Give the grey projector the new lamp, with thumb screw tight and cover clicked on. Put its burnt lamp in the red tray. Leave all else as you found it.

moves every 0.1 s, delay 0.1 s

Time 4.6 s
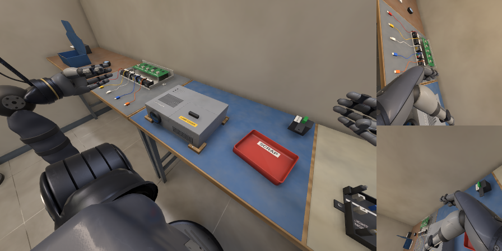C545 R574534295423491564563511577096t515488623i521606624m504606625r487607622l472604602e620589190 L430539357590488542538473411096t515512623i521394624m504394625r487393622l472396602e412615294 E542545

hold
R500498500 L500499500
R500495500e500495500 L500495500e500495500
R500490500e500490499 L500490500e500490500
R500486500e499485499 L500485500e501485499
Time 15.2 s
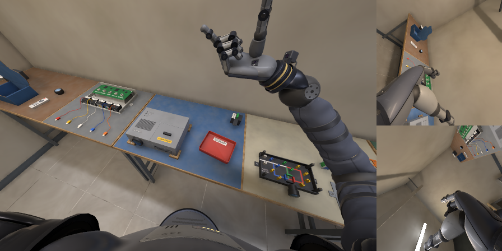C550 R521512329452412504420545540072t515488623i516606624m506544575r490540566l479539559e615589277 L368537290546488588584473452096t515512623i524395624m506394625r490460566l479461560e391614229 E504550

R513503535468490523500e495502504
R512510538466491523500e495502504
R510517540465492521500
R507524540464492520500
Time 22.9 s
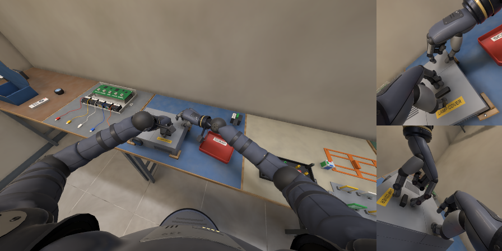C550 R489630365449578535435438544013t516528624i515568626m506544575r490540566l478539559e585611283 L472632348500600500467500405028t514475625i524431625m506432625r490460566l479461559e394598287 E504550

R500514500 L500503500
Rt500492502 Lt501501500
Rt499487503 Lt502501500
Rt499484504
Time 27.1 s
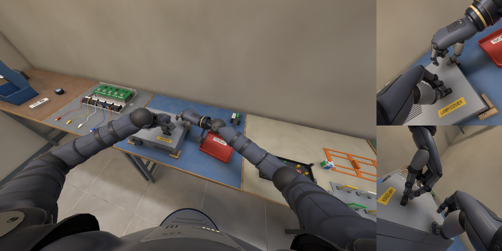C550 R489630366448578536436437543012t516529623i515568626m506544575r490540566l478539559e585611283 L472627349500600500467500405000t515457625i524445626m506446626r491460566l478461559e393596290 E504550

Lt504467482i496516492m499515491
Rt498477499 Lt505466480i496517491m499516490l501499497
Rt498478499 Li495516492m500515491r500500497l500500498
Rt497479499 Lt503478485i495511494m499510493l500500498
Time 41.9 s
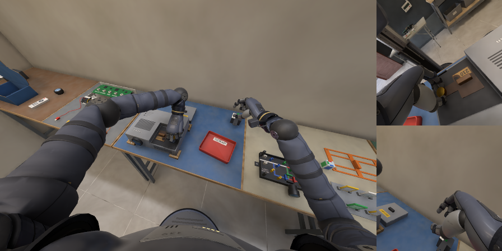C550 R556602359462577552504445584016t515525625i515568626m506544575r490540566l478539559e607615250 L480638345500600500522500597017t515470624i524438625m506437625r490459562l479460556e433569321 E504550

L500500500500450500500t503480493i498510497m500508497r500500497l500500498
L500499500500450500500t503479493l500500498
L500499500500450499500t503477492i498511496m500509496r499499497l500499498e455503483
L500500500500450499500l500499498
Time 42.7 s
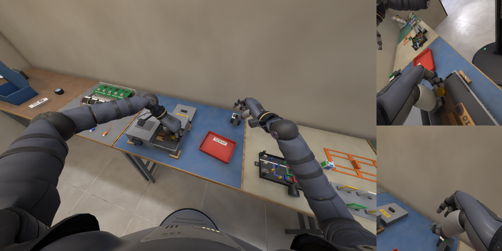C550 R556602359462577552504445584016t515525625i515568626m506544575r490540566l478539559e607615250 L480638345499600500408499539016t514469624i524439625m506437625r490459557l478459552e400571308 E504550

L500499500501461500500r500499499
L500500500500466499500
L500500500500467499500
L500500500500468500500
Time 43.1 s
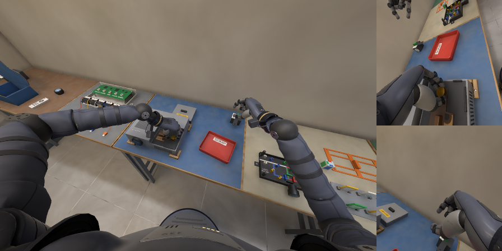C550 R556602359462577552504445584016t515525625i515568626m506544575r490540566l478539559e607615250 L480638345500600500404500471016t514469624i524439625m506437625r490458556l478458551e391567302 E504550

L500500500500468500500
L500500500500466500500
L500500500500460500500
L500500501500455500500
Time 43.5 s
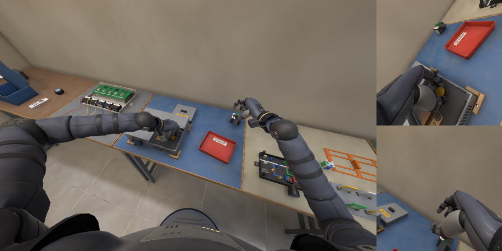C550 R556602359462577552504445584016t515525625i515568626m506544575r490540566l478539559e607615250 L480638345500600500425500434016t514469624i524438625m506437625r490457556l478458551e390571300 E504550

L500499501500452500500
L500499501500450500500t505478492i497512496e532522515
L500500501500450501500
L500499501500450501500
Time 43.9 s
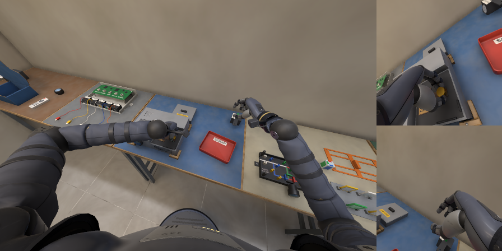C550 R556602359462577552504445584016t515525625i515568626m506544575r490540566l478539559e607615250 L480638345501600500492500400016t514469624i524438625m506437625r490457556l478458551e399581303 E504550

L500499501500449501500e545522513
R500500500 L500500501500453501500
L500499500500471501500
L499499500499489501500
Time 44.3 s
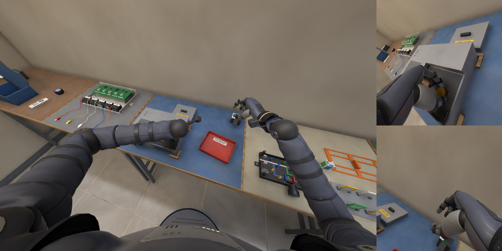C550 R556602359462577552504445584016t515525625i515568626m506544575r490540566l478539559e607615250 L480638345500600501561500421016t515469624i524438625m506438624r490457556l478458551e417591308 E504550

L499500500499498500500
hold
Lt503482495i498509497m499506498
L499499500500501500500t501494498i499503499m500502499
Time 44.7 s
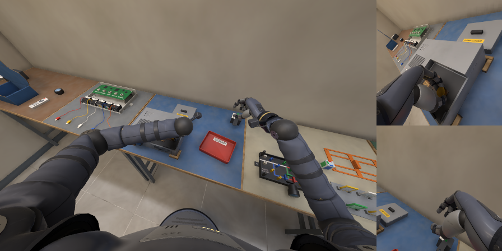C550 R556602359462577552504445584016t515525625i515568626m506544575r490540566l478539559e607615250 L480638345500600500569500427016t515469624i524438625m506438625r490457556l478458551e419592308 E504550

L499499500500506500500t500501500i500499500m500499500
L499500500500524500500t500502500i500498500m501498500e479487499
L500500500500544500500t500503500i500497500m500496500
L499500500500553500500t499503500i500496500m500496500
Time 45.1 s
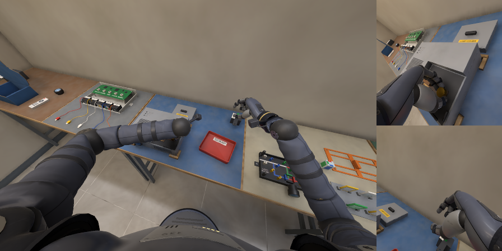C550 R556602359462577552504445584016t515525625i515568626m506544575r490540566l478539559e607615250 L480638345500600500556500417020t516472625i524437625m506436625r490457556l478458551e415590308 E504550

L499500499500555500500t499504499i500495500m500496500r500500503l500501501e454475484
L500500499500555500500t500503500r500501504l501502505
L501500499499554499500t500501500r500502507l500501504
L501500499499551499500r500501504l500501503e476470492
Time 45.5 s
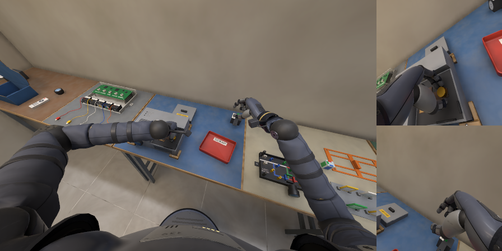C550 R556602359462577552504445584016t515525625i515568626m506544575r490540566l478539559e607615250 L480638346499600500478500402029t515476624i524432625m506432625r490458558l478460553e397580302 E504550

L501499499500548499500r500500504l500500502e489455505
L500499500500541499500m500499501r500500502e498451511
L499498502500533499500r500500502l501500502
L500499502500528499500r500500502
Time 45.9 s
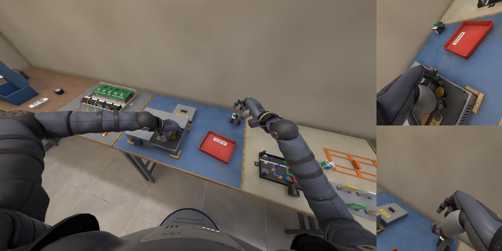C550 R556602359462577552504445584016t515525625i515568626m506544575r490540566l478539559e607615250 L481638345499600500424499435030t515476624i524431625m507431625r490459563l478460556e391563303 E504550

L500500501500527499500r500500502l500500502
L500500500500529500500r500501501e508502506
L500500500500531500500r500501501
L501499500499532500500
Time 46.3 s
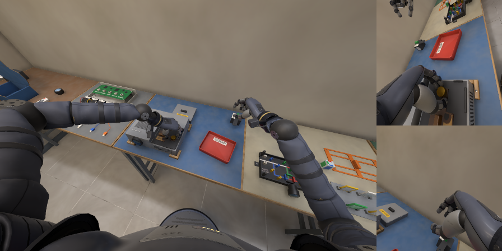C550 R556602359462577552504445584016t515525625i515568626m506544575r490540566l478539559e607614250 L480638346499600500404500474030t515476624i524431625m507430626r490459566l478460559e394559306 E504550

L501500499499535500500l501501501e517514510
L500500500500543500500
L500500500500551499500e536509520
L501500500500555500500
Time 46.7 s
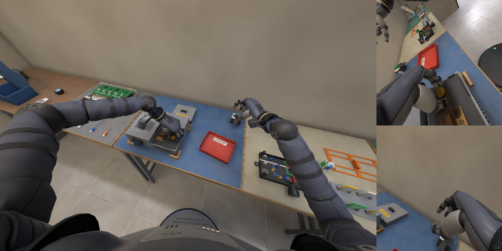C550 R556602359462577552504445584016t515525625i515568626m506544575r490540566l478539559e607615250 L480638346499600500406499534030t515476624i524431625m507430626r490460566l479461560e401565310 E504550

L501499500501555500500
L500500500500555501500e548499517
L500500500500555501500
L500500500501555501500e543494511
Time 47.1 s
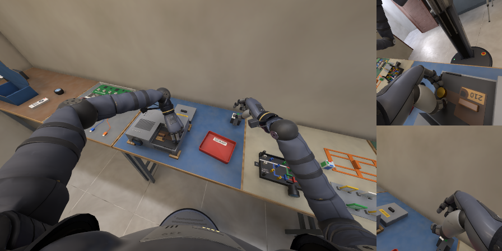C550 R556602359462577552504445584016t515525625i515568626m506544575r490540566l478539559e607615250 L480638345501600500462501592030t515476624i524431625m507430626r490460566l479461560e421567318 E504550

L499500500501554501500
L499500501501554501500e531490506
L499500501501548501500
L499500501501528501500
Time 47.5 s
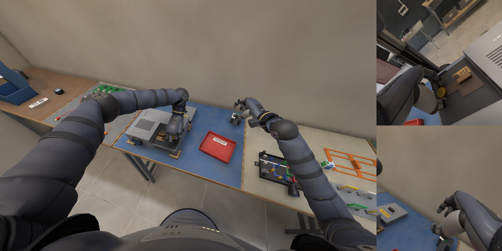C550 R556602359462577552504445584016t515525625i515568626m506544575r490540566l478539559e607615250 L480638345501600499542500591030t515476624i524431625m507430626r490460566l479461560e436564322 E504550

hold
hold
L500500500
Lt500495500i500505500m500506500
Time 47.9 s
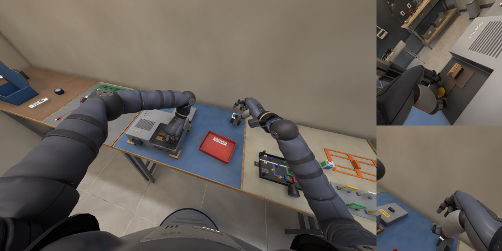C550 R556602359462577552504445584016t515525625i515568626m506544575r490540566l478539559e607615250 L480638345500600500563500578030t515476624i524431625m507430626r490460566l479461560e439562323 E504550

L501500500500499500500
L500500500500498500500t500495500i500505500m500506500
L499500500500497500500t500496500i500505500m500505500
L499500500500497500500t500499500i500501500m500502499
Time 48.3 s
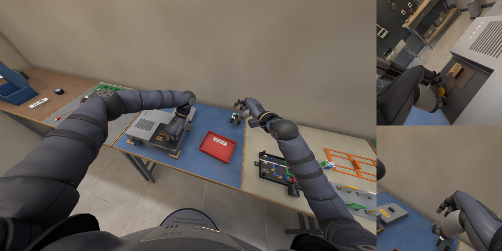C550 R556602359462577552504445584016t515525625i515568626m506544575r490540566l478539559e607615250 L480638346500600500561500579021t515472624i524435625m507436626r490460566l479461560e439563323 E504550

L500500500500497500500t501494498i500502499m500503498r500500498l500499499
L500500500500490500500t501488496i499504498m499505497r500500497l500500497
L500500500500471500500t502486496i499506498m499507497l501500497
L499500500500454500500r500500497l501500497e478506496
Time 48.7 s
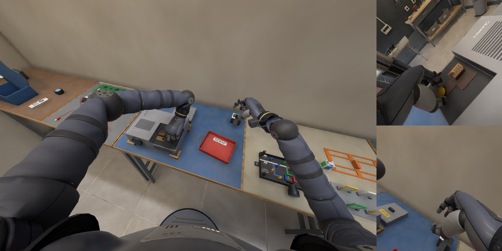C550 R556602359462577552504445584016t515525625i515568626m506544575r490540566l478539559e607615250 L480638345500600500557500582019t515471624i524437625m507437625r490460565l479461559e438563322 E504550

L499499499500447500500r500500497l501499497
L499500499500446500500t502486496i499507498m500507498r500500497e462504492
L499500500500446499500t502485496r500500497l500500498
L500499500500446499500r500500497l500500498e453502485
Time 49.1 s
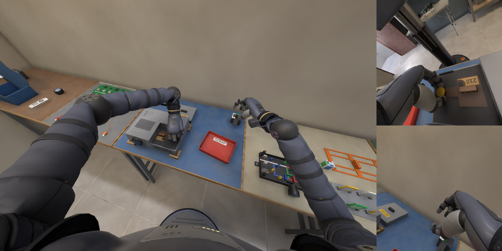C550 R556602359462577552504445584016t515525625i515568626m506544575r490540566l478539559e607615250 L480638345499600500482500598017t515470624i524437625m506438625r491460561l479460555e426566320 E504550

L500500499500446500500l500500498
L499500499501446500500m500507497r500499498l500499498e452494479
L499500500501447499500
L500500500501450499500
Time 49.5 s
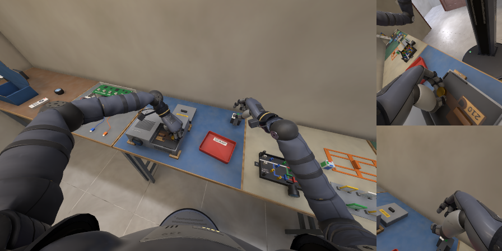C550 R556602359462577552504445584016t515525625i515568626m506544575r490540566l478539559e607615250 L480638345499600500416499554017t515470624i524437625m506438625r491460558l479460553e406566313 E504550

L500500499500458499500r499499499l500499499e475481486
L500500500500466500500
L500500500500470500500
L500500500501473500500r500499499e497475500
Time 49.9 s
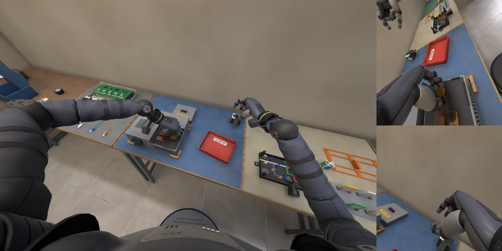C550 R556602359462577552504445584016t515525625i515568626m506544575r490540566l478539559e607615250 L480638346499600500400499492017t515469624i524437625m506438625r490459557l478459551e395559307 E504550

L500500500500476500500e504473504
Re497501499 L500500499499478500500
L501500499500478500500r500498499
L500500499500478500500
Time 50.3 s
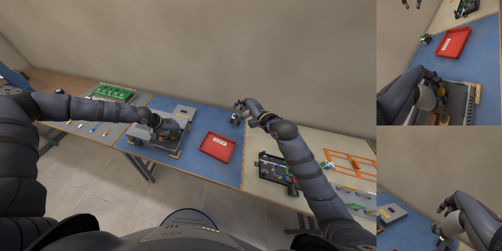C550 R556602359462577552504445584016t515525625i515568626m506544575r490540566l478539559e607615250 L480638346499600500409499459017t515469624i524437625m506437625r490458556l478459551e395550307 E504550

L500500499500473500500
L500500500500465500500
L500500500500458500500e506525502
L500500500500452500500
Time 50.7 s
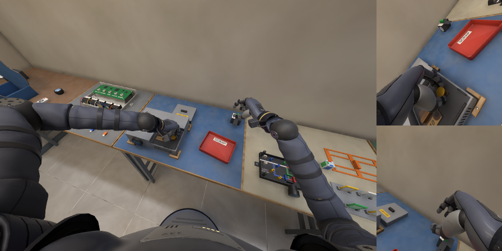C550 R556602359462577552504445584016t515525625i515568626m506544575r490540566l478539559e607615249 L480638345500600500430500428017t514469624i524437625m506437625r490457556l478458551e393559305 E504550

L500500501500448500500
L500500501500446501500e537522519
L500500501500445501500
L500500501500445501500e545522516
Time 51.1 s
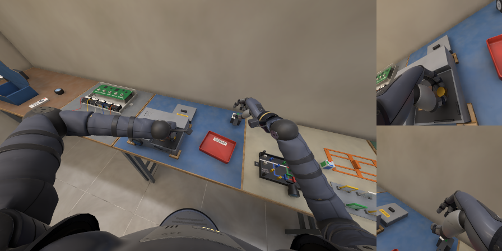C550 R556602359462577552504445584016t515525625i515568626m506544575r490540566l478539559e607615250 L480638345501600500506500400017t515470624i524437625m506438625r490457556l478458551e403569311 E504550

L500500500500449501500
L500500500500468501500
L499500500499488501500
Lt505485495
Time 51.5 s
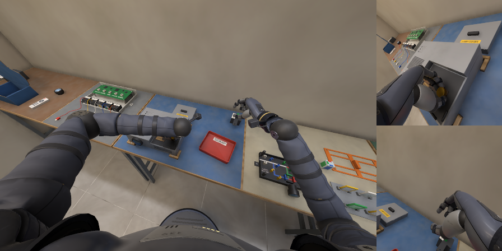C550 R556602359462577552504445584016t515525625i515568626m506544575r490540566l478539559e606615250 L480638345501600501567500426017t514470624i524438625m506437625r490457556l478458551e418577315 E504550

hold
Lt503488497i499505499m500505499
Lt500496499i500502499m500501499
L500500500500505500500t499501500i500499500m500499500
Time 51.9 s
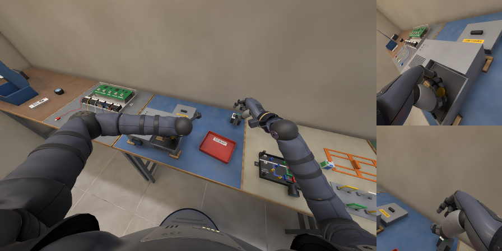C550 R556602359462577552504445584016t515525625i515568626m506544575r490540566l478539559e606615250 L480638345500600500568500427017t515470624i524438625m506438625r490457556l478458551e419577315 E504550

L500500501500525500500t499502500i500498500m500497500e483486498
L500500501500544500500t499503500i500497500m500496500
L499500499500552500500t499504500i500496500m500496500
L498500498500554500500t500503500i500496500m500496500r500502504l500500503e457479482
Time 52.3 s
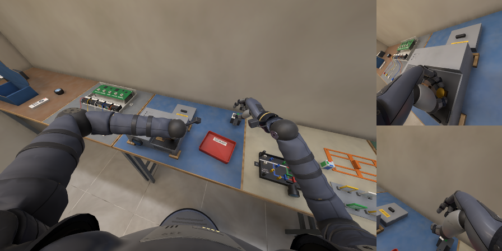C550 R556602359462577552504445584016t515525625i515568626m506544575r490540566l478539559e606615250 L480638346500600500539500408023t515473624i524436625m506435625r490457556l478458551e411573314 E504550

L499500499500555500500i500497500m500497500l500501503
L500500499500554500500r500502507l501502506e468476483
L500500499499549500500r500501504l500502504
L500499500499544499500r500500504l500500503
